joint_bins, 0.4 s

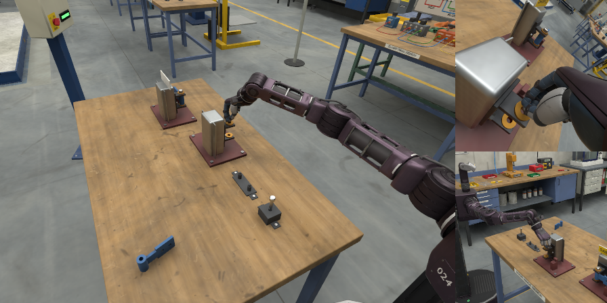R joints 98 76 -82 43 63 -68 39, 432 -705 131, 11 4 -99, 36 -93 0, 0, tips 13 40 101, 19 46 104, 5 47 103, -8 34 53, -18 33 48. Torso joints 590. Base. Camera 637 127 681, -18 -75 -64, -98 21 3

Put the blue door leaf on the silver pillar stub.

135 141 132 148 122 115 130 26 126 112 135 130 135 131 128 133 131 128 128 131 128 128 130 128 128 128 128
